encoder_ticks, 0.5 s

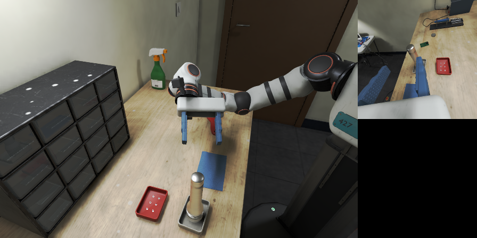R joints 41 33 74 -91 86 -59, 544 -165 196, 42 82 -40, 89 -45 1, 74. Torso joints 747. Camera 721 165 534, -34 -73 -59, -90 43 0
2517,2424,2891,1010,3030,1380,74,747

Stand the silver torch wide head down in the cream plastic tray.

done
